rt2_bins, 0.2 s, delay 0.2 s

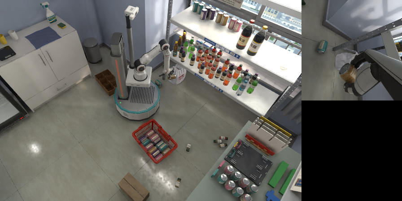R 443 271 347, 44 2 -90, -17 98 -6, 58, tips 22 28 176, 34 107 178, 9 108 178, -14 60 80, -31 60 72. Base. Camera 329 -1603 2333, -5 59 -81, 100 9 1

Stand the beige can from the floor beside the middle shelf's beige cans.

0 144 114 153 122 109 144 173 128 128 128 128 128 128 128 128 128 128 128 128 128 128 128 128 128 128
